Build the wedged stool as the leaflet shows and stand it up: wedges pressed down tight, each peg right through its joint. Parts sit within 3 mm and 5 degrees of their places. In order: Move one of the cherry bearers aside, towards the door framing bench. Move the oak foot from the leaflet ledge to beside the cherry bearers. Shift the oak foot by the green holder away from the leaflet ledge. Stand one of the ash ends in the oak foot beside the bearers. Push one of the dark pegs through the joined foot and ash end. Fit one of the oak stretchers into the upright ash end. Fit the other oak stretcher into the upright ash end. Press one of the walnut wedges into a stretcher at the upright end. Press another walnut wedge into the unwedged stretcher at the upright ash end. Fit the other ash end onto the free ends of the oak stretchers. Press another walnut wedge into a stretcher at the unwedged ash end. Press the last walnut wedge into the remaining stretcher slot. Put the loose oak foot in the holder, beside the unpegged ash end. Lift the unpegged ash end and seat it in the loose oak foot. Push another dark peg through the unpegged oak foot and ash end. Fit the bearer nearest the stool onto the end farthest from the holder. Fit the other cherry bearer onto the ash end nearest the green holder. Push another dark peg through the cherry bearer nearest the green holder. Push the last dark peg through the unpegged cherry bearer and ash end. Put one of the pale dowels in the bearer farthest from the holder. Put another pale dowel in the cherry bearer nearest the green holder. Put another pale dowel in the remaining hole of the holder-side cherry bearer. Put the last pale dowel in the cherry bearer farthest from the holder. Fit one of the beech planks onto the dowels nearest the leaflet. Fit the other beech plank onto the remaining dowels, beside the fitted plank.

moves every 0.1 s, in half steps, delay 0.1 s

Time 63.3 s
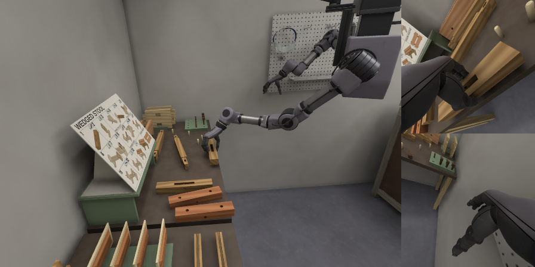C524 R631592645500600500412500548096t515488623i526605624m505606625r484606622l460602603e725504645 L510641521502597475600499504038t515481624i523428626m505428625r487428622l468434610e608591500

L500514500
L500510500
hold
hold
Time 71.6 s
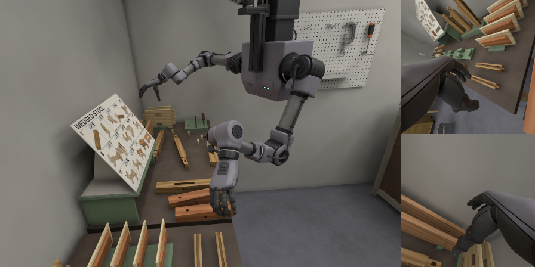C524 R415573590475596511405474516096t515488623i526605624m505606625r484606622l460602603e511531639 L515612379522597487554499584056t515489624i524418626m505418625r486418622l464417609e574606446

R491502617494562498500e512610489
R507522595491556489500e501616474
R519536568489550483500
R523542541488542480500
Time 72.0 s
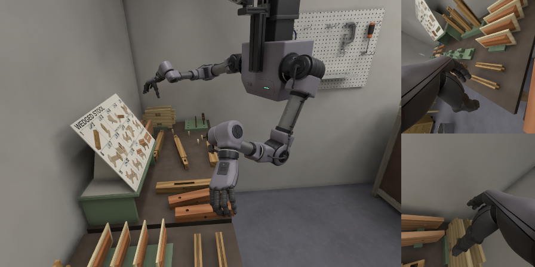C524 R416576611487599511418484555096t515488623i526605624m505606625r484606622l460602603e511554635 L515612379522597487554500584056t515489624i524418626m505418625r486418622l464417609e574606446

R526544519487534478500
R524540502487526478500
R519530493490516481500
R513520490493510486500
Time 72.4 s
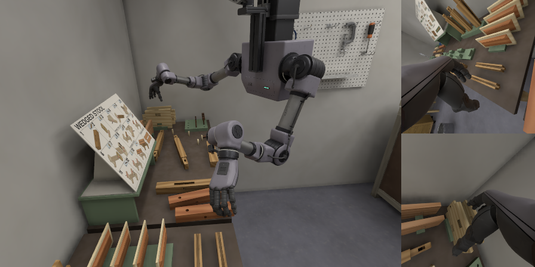C524 R421585612504600501430502571096t515488623i526605624m505606625r484606622l460602603e507566626 L515612379522597487554499584056t515489624i524418626m505418625r486418622l464417609e574606446

R508510494498506493500
hold
hold
hold
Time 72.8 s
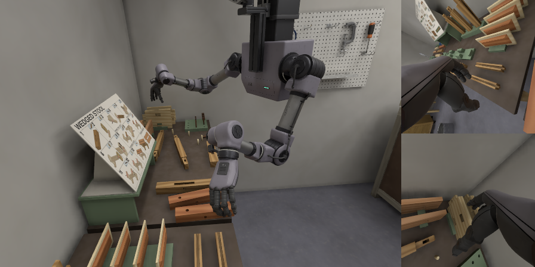C524 R422586611507600500432505573096t515488623i526605624m505606625r484606622l460602603e506569623 L515612379522597487554499584056t515489624i524418626m505418625r486418622l464417609e574606446

hold
R496502507500504500500t500501500i500499500m500499500r500499500
R493504515499510502500t500504501i500496501m500496500r500496500l501497502
R485506527499520504500t500507501i499493501m500493500r501493500l501495503
R481510539499530504500t500509501i499491501m500490500r501491500l502493504
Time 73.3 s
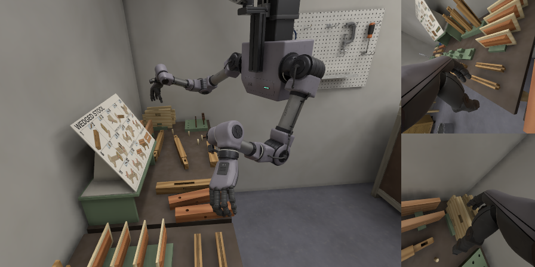C524 R420587614506600499438504578094t515492624i525601625m505602625r484602622l461599605e505570621 L515612379522597487554499584056t515489624i524418626m505418625r486418622l464417609e574606446

R480514543499536504500t500510500i499490500m500489500r501490500l502492504
R481516544500538506500t500510500i499490500m500489500r501489500l502491503
R485520542500538506500t500511500i499490500m500490500r501489500l502491502
R488522542502538504500t500511500i499490500m500490500r501490500l502491501
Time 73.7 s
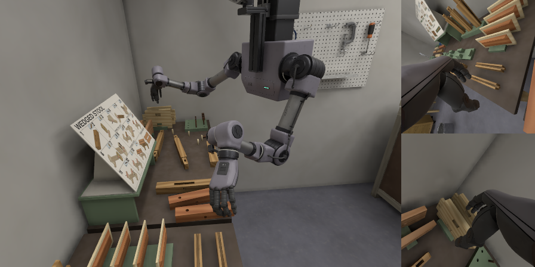C524 R416590624502600497462504592068t515505624i524587626m505588625r486588622l464585610e501573615 L515612379522597487554499584056t515489624i524418626m505418625r486418622l464417609e574606446

R492524538503536503500t500511500i499490500m500489500r501490500l502493499
R494528532504536501500t500505500i500499500m500499500r500495500l501497499
R497538526506532500500t500515498i500494499m500496499r500496500l500498499
R499542517506526500500t499500500i500497500m500497500l500501500
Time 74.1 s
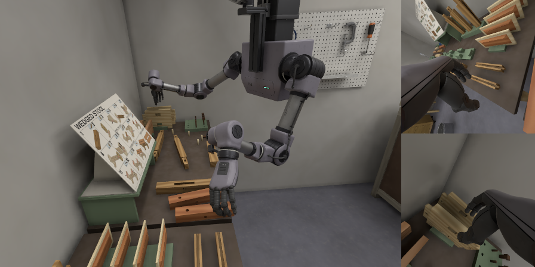C524 R415597631501600499488501599049t515517624i523580626m505581625r486579622l465579610e496575607 L515612379522597487554499584056t515489624i524418626m505418625r486418622l464417609e574606446

R499540510503516500500t499500500i500499500m500499500l500499500
R499532504t500496501i500501500m500498500
R500518503502502501500i500500499m500499500
Ri500499500
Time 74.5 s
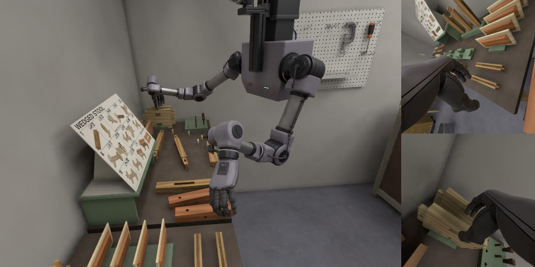C524 R415604633500600500495500600046t515517624i523578625m505578625r486578622l465578610e496576604 L515612379522597487554499584056t515489624i524418626m505418625r486418622l464417609e574606446

R501500498500500500500
hold
R500502500
R498510499
R498518496
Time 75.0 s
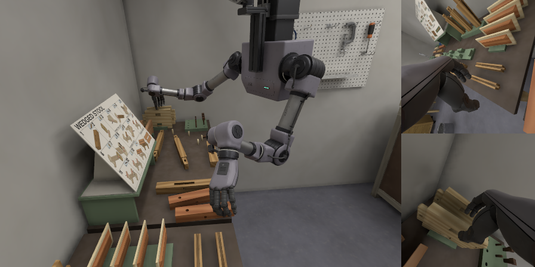C524 R415604633500600500495500600046t515517625i523577625m505578625r486578622l465578610e496577604 L515612379522597487554499584056t515489624i524418626m505418625r486418622l464417609e574606446

R498534496
R498550499
R500556500
R500554500
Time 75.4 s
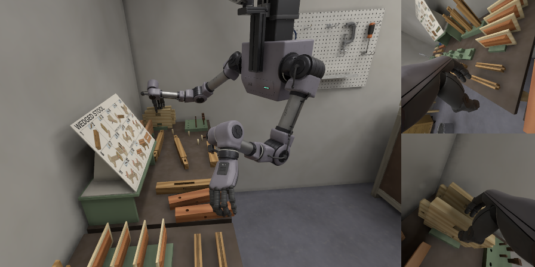C524 R414613632501600500495500600046t515517625i523577625m505578625r486578622l465578610e497580601 L515612379522597487554499584056t515489624i524418626m505418625r486418622l464417609e574606446

R500544500
R500534500
R500524500
R500516500
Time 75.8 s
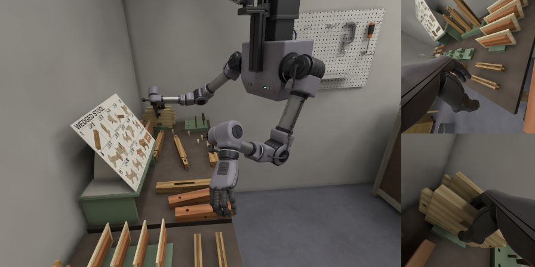C524 R414622632501600500495500600046t515517625i523577625m505578625r486578622l465578610e498582599 L515612379522597487554499584056t515489624i524418626m505418625r486418622l464417609e574606446

hold
R500502500
hold
hold
Rt500503500i500496500m500497500r500496500l501498500
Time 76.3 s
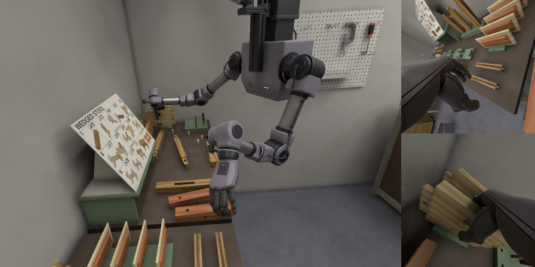C524 R414623632500600500495500600046t515517625i523577625m505578625r486578622l465578610e498582599 L515612379522597487554499584056t515489624i524418626m505418625r486418622l464417609e574606446

Rt500505500i500495500m500495500r500495500l501496500
Rt500505500i500495500r500495500l501496500
Rt500505500i500495500m500495500r500495500l501496500
Rt500504500i499495500m500495500r500495500l501496500
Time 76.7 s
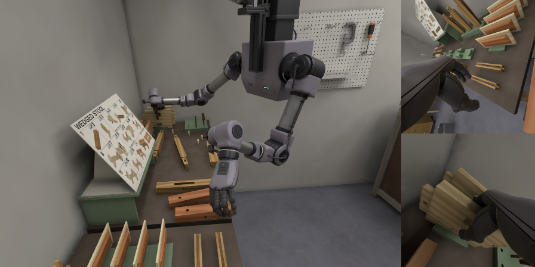C524 R414623632500600500495500600035t515522625i523571625m505572625r487572622l466574610e498582599 L515612379522597487554499584056t515489624i524418626m505418625r486418622l464417609e574606446

Rt500505500i499495500m500495500r500495500l501496500
Rt500505500i499495500m500495500r500495500l501495500
Rt500505500i499494500m500495500r500495500l501495500
Rt500505500i499494500m500495500r500495500l501495500
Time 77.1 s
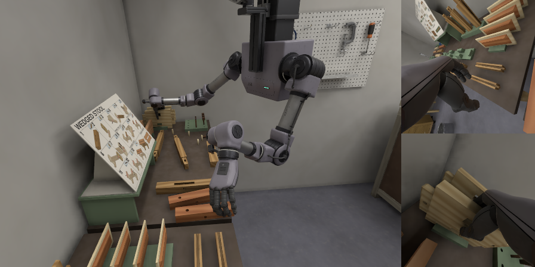C524 R414623632500600500495500600023t515528625i522565626m505566625r488566622l468568610e498582599 L515612379522597487554499584056t515489624i524418626m505418625r486418622l464417609e574606446

Rt500502500i500500499m500495500r500495500l501494500
Rt500507498i500496498m500499499r501494500l501493500
Rt502520494i499490497m500497498r500497499
Rt503531488i499484495m500494497r500495498
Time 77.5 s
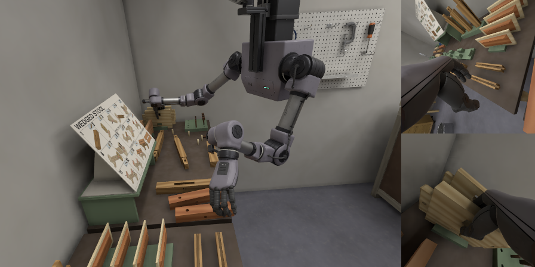C524 R414623632500600500495500600019t515528625i522562625m505563625r488563622l469562610e498582599 L515612379522597487554499584056t515489624i524418626m505418625r486418622l464417609e574606446

Rt504534486i499484494m500493497r500494498l500496499
Ri499483494m500492497r500495498
hold
Rl500497499
Rl500497499
hold
R500496500
R500490500l500498500
R500474500
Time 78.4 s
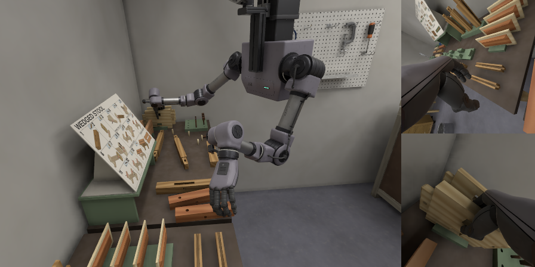C524 R415623632500600500495500600018t515529624i522562625m505563625r488563622l469562609e498582600 L515612379522597487554499584056t515489624i524418626m505418625r486418622l464417609e574606446

R499456502
R497446500m500493497l500497499
R497444500
R499450502
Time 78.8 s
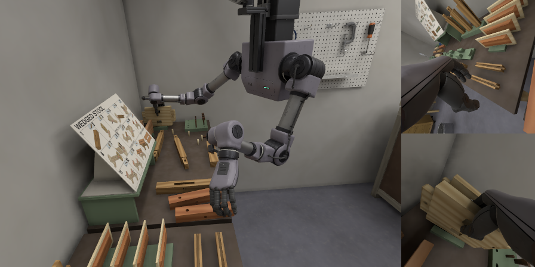C524 R414614632500600500495500600018t516530624i522563625m505563625r488562622l469561609e497580602 L515612379522597487554499584056t515489624i524418626m505418625r486418622l464417609e574606446

R499464502l499499500
R500480500
hold
hold
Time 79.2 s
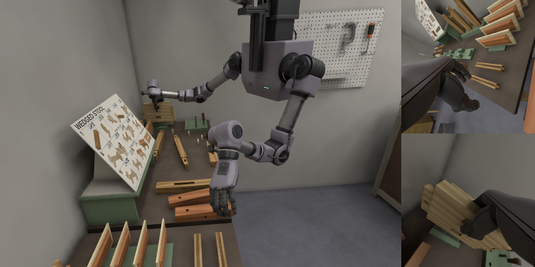C524 R415608632500600500495500600018t516530624i522563625m505563625r488562622l469561609e496578603 L515612379522597487554499584056t515489624i524418626m505418625r486418622l464417609e574606446

R499496502
hold
B497503500
Rl499499500 B489510500
Rl499499500 B477520500
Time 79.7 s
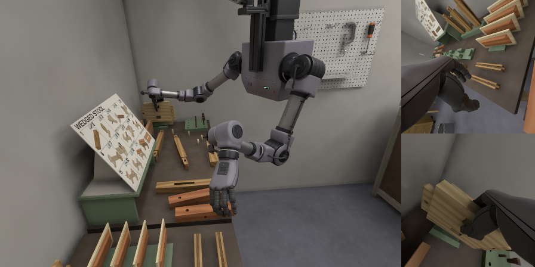C524 R415608632500600500495500600018t516530624i522563625m505563625r488562622l469561609e499578602 L516612379522597487554499584056t515489624i524418626m505418625r486418622l464417609e576606445

Rl499498500 B467529500
Rl499498500 B461535500
Rl499498500 B459538500
Rl499498499 B461536500
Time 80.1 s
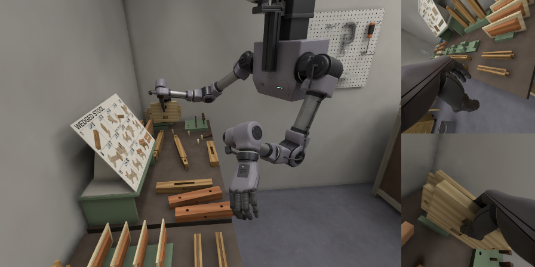C524 R435608626501600500495500600018t516530624i522563625m505563625r488562622l469561609e519578596 L536612373522597487553499584056t515489624i524418626m505418625r486418622l464417609e597606439

Rt503532486l499497499 B466530500
Rl499498500 B474522500
R496494502l498500500 B486512500
Rl499499500
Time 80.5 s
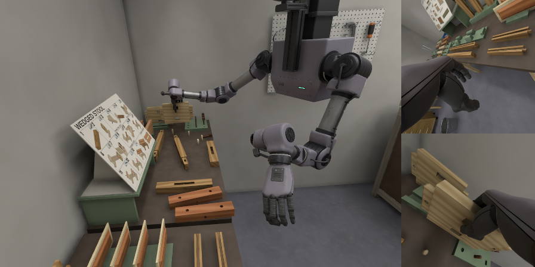C524 R453609621501600500495500600018t516530624i522563626m505563625r488562622l469561609e535578592 L554612368522597487554499584056t515489624i524418626m505418625r486418622l464417609e613606435

Rl499498500
Rl499498500
Rt502532487l499498500
Rm500493498l499497499
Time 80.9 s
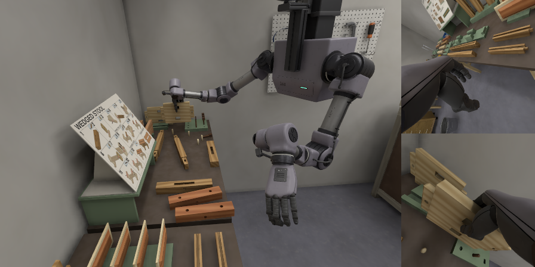C524 R453608621500600500495500600018t516530624i522563626m505563625r488562622l469561610e534578592 L553612368522597487554499584056t515489624i524418626m505418625r486418622l464417609e612606435

Rl499497499
Rl499498499
Rm500493497l498499500
Rl498500500
Rl498500500
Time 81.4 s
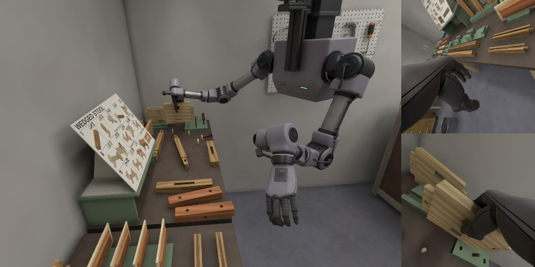C524 R453608621500600500495500600018t515530624i522563626m505563625r488562622l469561609e534578592 L554612368522597487554499584056t515489624i524418626m505418625r486418622l464417609e612606435

R498494496500498500500l498499500
R498488490500494500500l498499500
R495480478498486499500l498499500
R491466464498476499500l498498500
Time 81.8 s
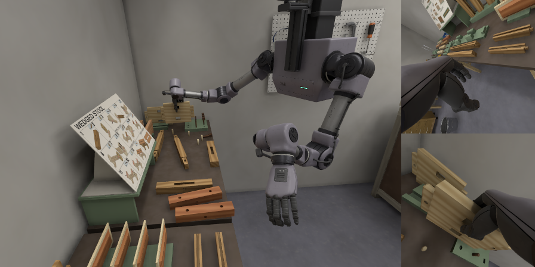C524 R453607619501600500492500600018t515530624i522563626m505563625r488562622l469562609e535578592 L554612368522597487554499584056t515489624i524418626m505418625r486418622l464417609e612606435

R491458451498468499500l498498500
R495454446498464499500l498498500
R498454446498464499500l498498500
R501452446500462500500l498498499
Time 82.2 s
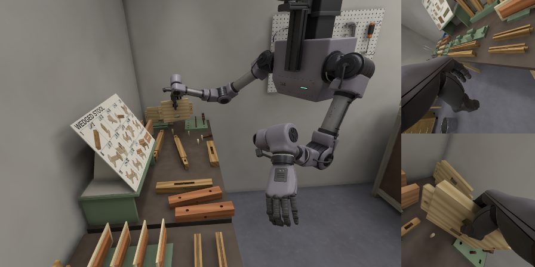C524 R451599608502600499468501595018t515530624i522563626m505563625r488562622l469561609e535579592 L554612368522597487554499584056t515489624i524418626m505418625r486418622l464417609e612606435

R505452444501462498500l498498499
R509454445501462498500l498498500
R511454447503464500500l498500500
R515456450506464500500l498499500
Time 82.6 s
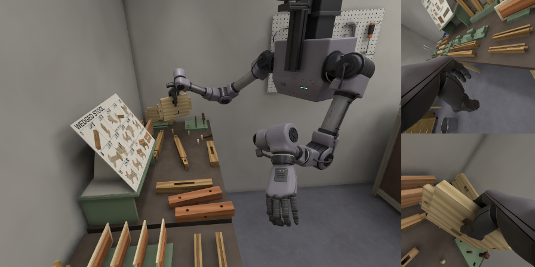C524 R453589596502600501443500582018t515530624i522563626m505563625r488562622l469561609e536580593 L554612368522597487554499584056t515489624i524418626m505418625r486418622l464417609e612606435

R517464449504462498500l498498500
R515480448504462498500l498499500
R513496443503462500500l498499500
R512510439503464500500l498498500
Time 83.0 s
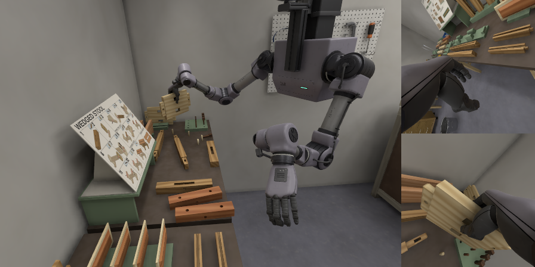C524 R456583585501600506422497562018t515530624i522563626m505563625r488562622l469562609e538583592 L554612368522597487554499584056t515489624i524418626m505418625r486418622l464417609e612606435

R512518439501464498500l498498500
R512520439500464500500l498498500
R516518440500464503500l498498500
R520518439502462504500l498498499
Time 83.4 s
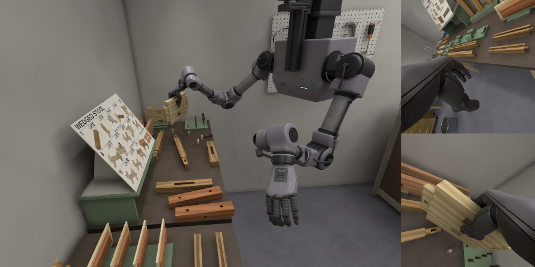C524 R459587572499600508408496538018t515530624i522563626m505563625r488562622l469561609e543589587 L554612368522597487554499584056t515489624i524418626m505418625r486418622l464417609e612606435

R522516440502464504500l498498499
R522512440502464504500l498498500
R524510440500464506500l497500500
R528508442502464507500l497499500
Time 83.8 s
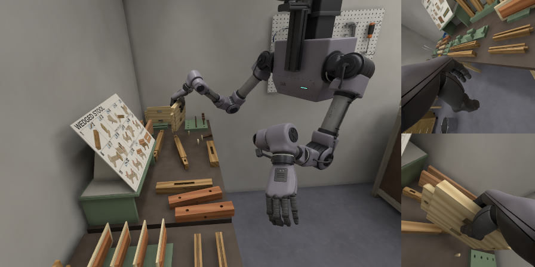C524 R464591558493599509401492511018t515530624i522563626m505563625r488562622l469561609e549596582 L554612368522597487554499584056t515489624i524418626m505418625r486418622l464417609e612606435

R529506443501464508500l497498500
R531502445499466510500l497499500
R535500443501466511500l497499500
R538496446501466514500l497498500
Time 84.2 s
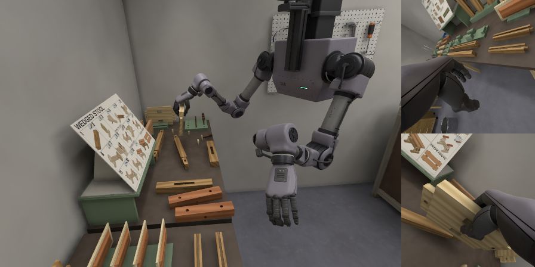C524 R470593546484598507402485484018t515530624i522563626m505563625r488562622l469562609e556602577 L554612368522597487554499584056t515489624i524418626m505418625r486418622l464417609e612606435

R538492448500466516500l497498500
R537490456500468516500l497498500
R532488462501474514500l497498500
R523490472499482510500l497498500
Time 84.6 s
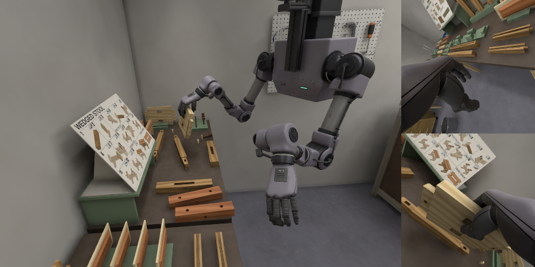C524 R478592535471596503412474460018t515530624i522563626m505563625r488562622l469562609e565607571 L554612368522597487554499584056t515489624i524418626m505418625r486418622l464417609e612606435

R513492485498490506500l497498500
R505494494l497498499
Rl497498499
Rl497498500
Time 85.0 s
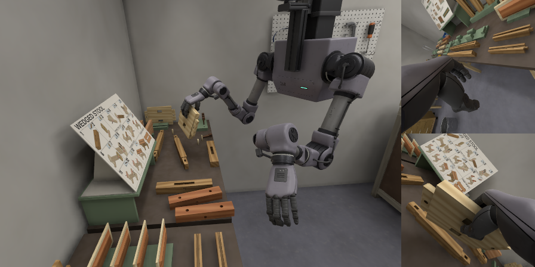C524 R481591531467594500416471455018t515530624i522563626m505563625r488562622l469561609e567608570 L554612368522597487554499584056t515489624i524418626m505418625r486418622l464417609e612606435

Rl497500500
R500496503502500501500l497500500
Rl497499500
R500498500l497499500 B501504497
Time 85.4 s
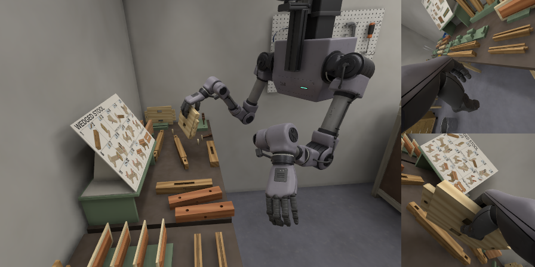C524 R481590532467594500416471455018t515530624i522563626m505563625r488562622l469562609e567608571 L554612368522597487554499584056t515489624i524418626m505418625r486418622l464417609e612606435

Rl497499500 B503513493
Rl497499500 B505524487
Rl497499500 B508534482
Rl497499500 B510543477
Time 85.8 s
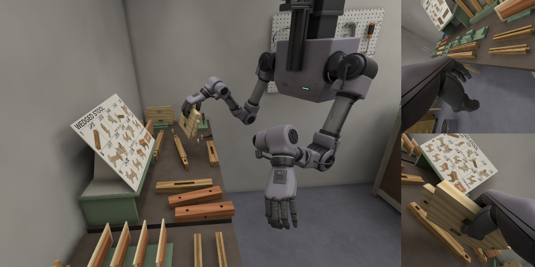C524 R483591529467594501414471457018t515530624i522563626m505563625r488562622l469562609e572608563 L551612364522597486556499583056t515489624i524418626m505418625r486418622l464417609e612606427

Rl497499500 B512549473
Rl497499500 B513555469
Rl497499500 B515560466
Rl497499500 B515563465
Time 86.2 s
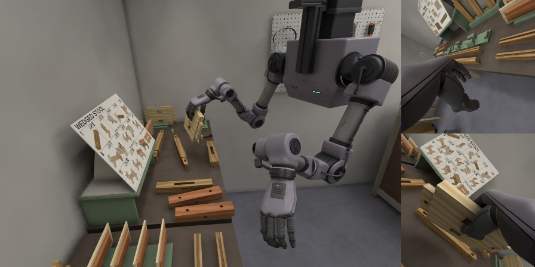C524 R490591518467594504411471465018t515530624i522563626m505563625r488562622l469562609e582608544 L544612348521597484563499578056t515489624i524418626m505418625r486418622l464417609e609606404

Rl497499500 B516565464
Rl497499500 B516564464
Rl497499500 B516563465
Rl497499500 B514558468
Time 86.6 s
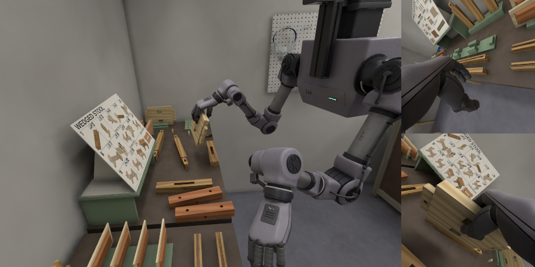C524 R498591504468594508408471475018t515530624i522563626m505563625r488562622l469562609e592608520 L532612329519597482571499570056t515489624i524418626m505418625r486418622l464417609e603606378

Rl497499500 B513555469
Rl497499500 B511547473
Rl497499500 B509539478
Rl497499500 B508531483
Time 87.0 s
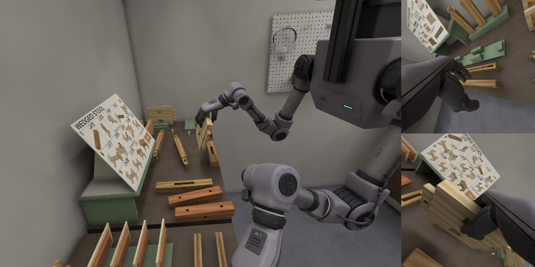C524 R503591493469594511406471483018t515530624i522563626m505563625r488562622l469562609e598608501 L521612315517597480577499564056t515489624i524418626m505418625r486418622l464417609e597606359

Rl497499500 B505522488
Rl497499500 B503512493
Rl497499500
Rl497499500
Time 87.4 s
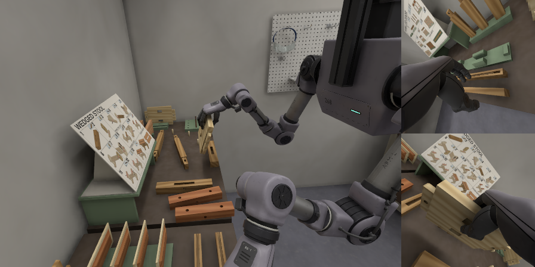C524 R504591488469594512405471486018t515530624i522563626m505563625r488562622l469562609e599608495 L517612310516597480579499561056t515489624i524418626m505418625r486418622l464417609e595606353

Rl497499500
Rl497499500
Rl497499500
Rl497499500
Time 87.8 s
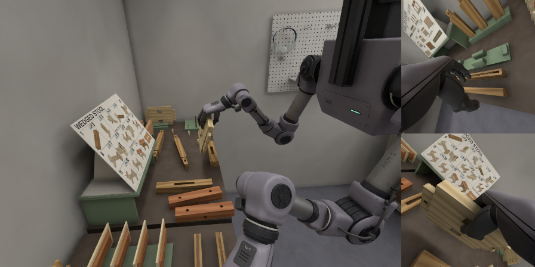C524 R504591489469594512405471486018t515530624i522563626m505563625r488562622l469562609e599608496 L517612310516597480579499561056t515489624i524418626m505418625r486418622l464417609e595606354

Rl497499500
Rl497499500
Rm500492497l497499500
Rl497499500
R498496499502498501500l497499500
R494494498506494502500l497499500
R486492491509490505500l497499500
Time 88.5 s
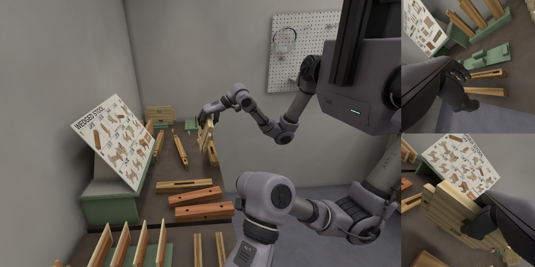C524 R503590488468594513406470484018t515530624i522563626m505563625r488562622l469562609e598608495 L517612310516597480579499561056t515489624i524418626m505418625r486418622l464417609e595606353

R477490486515482510500l497499500
R470486483521478512500l497499500
R469482481524476512500l497499500
R467482480524476515500l497499500
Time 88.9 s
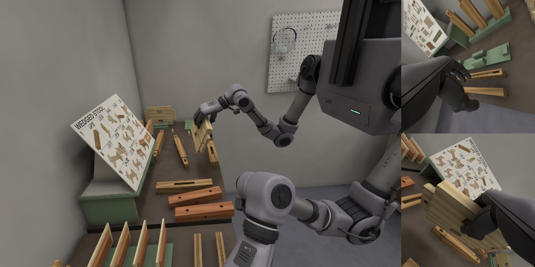C524 R497588485459589520412467465018t515530624i522563626m505563625r488562622l469562609e594609489 L517612310516597480579499561056t515489624i524418626m505418625r486418622l464417609e595606354

R467480480526474516500r500495498l497499500
R467480480526476516500l497499500
R467476480526478516500l497499500
R470480477526478516500l496499500
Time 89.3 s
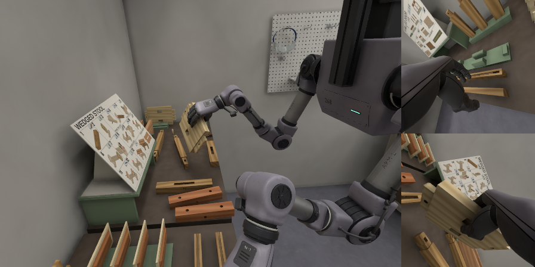C524 R489584481444578528425466443018t515530624i522563626m505563625r488562622l469562609e590609482 L517612310516597480579499561056t515489624i524418626m505418625r486418622l464417609e595606354

R471486476524476518500l496499500
R478500474524476515500t502531487l496499500
R486512470522474511500l496499500
R489522467521470510500
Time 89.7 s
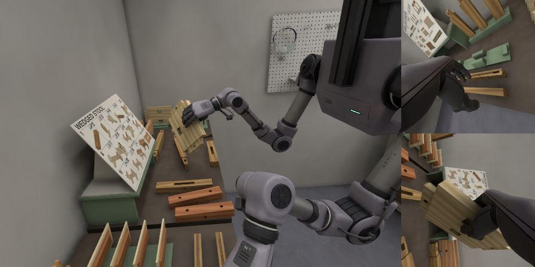C524 R483583475431566529441472425018t515530624i522563626m505563625r488562622l469562609e590609477 L517612310516597480579499561056t515489624i524418626m505418625r486418622l464417609e595606354

R491524467521470512500
R493526465520470514500
R494528461518470515500
R495528462518470515500
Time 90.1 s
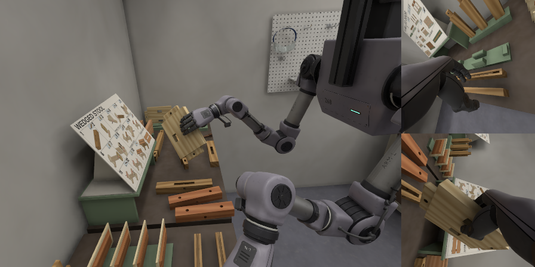C524 R481589467419555521462480410018t515530624i522563626m505563625r488562622l469562609e594610476 L517612310516597480579499561056t515489624i524418626m505418625r486418622l464417609e595606354

R497524463517472517500
R497524463518474523500
R498524462516474524500
R501524462516476524500
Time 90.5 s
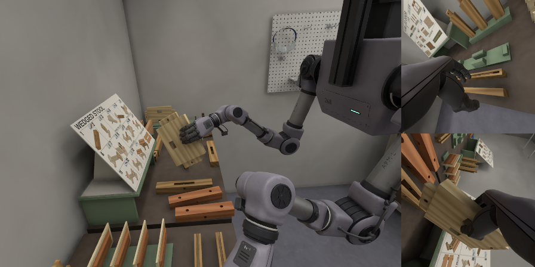C524 R480594458409539510484488402018t515530624i522563626m505563625r488562622l469562609e598611475 L517612310516597480579499561056t515489624i524418626m505418625r486418622l464417609e595606354

R501522462515478528500
R502522463514480530500
R505522465514482530500
R506524468513486532500
